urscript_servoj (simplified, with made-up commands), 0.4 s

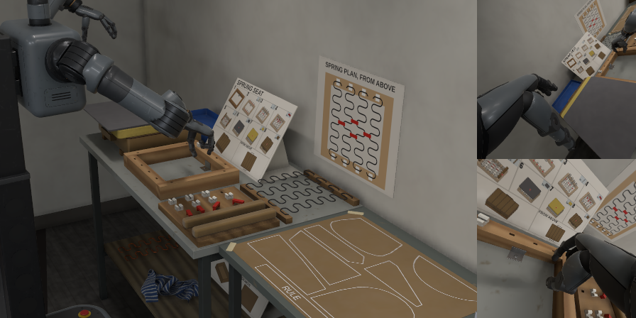R joints 44 42 -76 105 15 -84 103, 548 -93 81, 2 -2 -100, 92 -39 2, 21, tips 16 20 124, 26 72 125, 6 44 74, -13 40 66. L joints -5 55 48 117 89 -95 -22, 431 490 392, 16 -7 -98, -86 49 -18, 96, tips 17 13 122, 29 -106 123, 6 -107 125, -18 -107 121. Torso joints 758. Base. Camera -581 -1996 960, 52 77 -38, 83 -56 1
right: servoj([0.7614, 0.7262, -1.3264, 1.8374, 0.2548, -1.4672, 1.8010])
right: rq_move(200)
right: set_thumb([0.016, 0.020, 0.124])
right: set_index([0.026, 0.072, 0.125])
right: set_middle([0.006, 0.044, 0.074])
right: set_ring([-0.013, 0.040, 0.066])
left: servoj([-0.0885, 0.9531, 0.8325, 2.0363, 1.5474, -1.6604, -0.3777])
left: rq_move(0)
left: set_thumb([0.017, 0.013, 0.122])
left: set_index([0.029, -0.106, 0.123])
left: set_middle([0.006, -0.107, 0.125])
left: set_ring([-0.018, -0.107, 0.121])
set_torso([0.758])
set_base([0.000, 0.000, 0.0000])

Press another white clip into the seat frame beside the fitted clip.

right: servoj([0.6054, 1.0665, -1.3022, 2.0934, 0.2001, -1.3399, 1.8012])
right: set_middle([0.006, 0.044, 0.075])
right: set_ring([-0.013, 0.040, 0.067])
left: servoj([-0.0891, 0.9526, 0.8320, 2.0373, 1.5459, -1.6597, -0.3781])
set_base([0.000, 0.000, 0.0002])
